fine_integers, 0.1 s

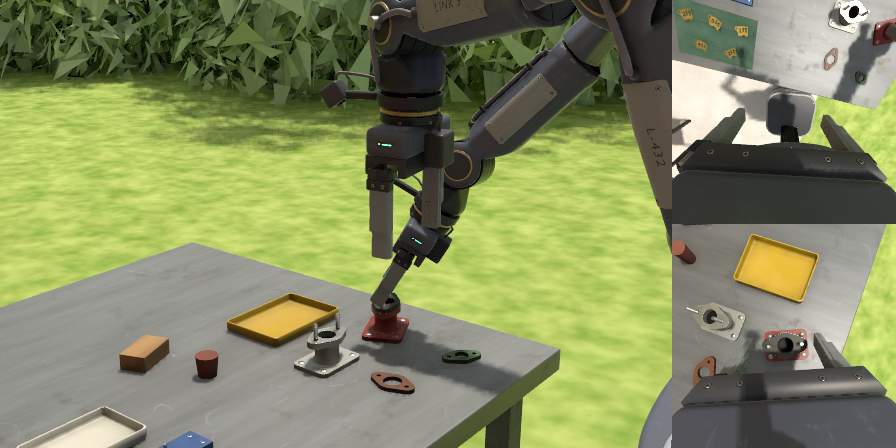R 609 -195 895, 48 14 -87, 28 -96 0, 84. L 434 100 1092, 0 0 -100, 0 -100 0, 110. Camera 10 985 1411, 48 -82 -30, -87 -50 0
60939,-19503,89480,-29337,-4159,-7834,8400,43437,9950,109175,-31409,-3,32,11000

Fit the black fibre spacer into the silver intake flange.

60984,-19565,88497,-29387,-4196,-7892,8400,43445,9960,109169,-31411,-3,16,11000
